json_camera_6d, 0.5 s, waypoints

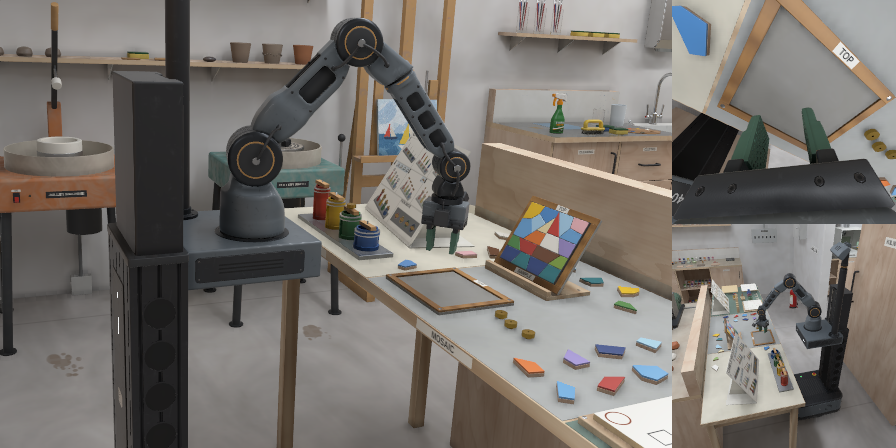R 240 49 1669, -7 96 28, 94 16 -31, 41. Base. Camera 1426, 5 -96 -27
{"arm": {"position": [0.240, 0.049, 1.669], "rotation": [0.335, -0.241, 0.911, 0.940, 0.155, -0.305], "gripper": 0.041}, "base": [0.000, 0.000, 0.000]}

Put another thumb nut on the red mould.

{"arm": {"position": [0.325, 0.125, 1.554], "rotation": [-0.275, -0.278, 0.921, 0.959, -0.017, 0.281], "gripper": 0.041}, "base": [0.000, 0.000, 0.000]}
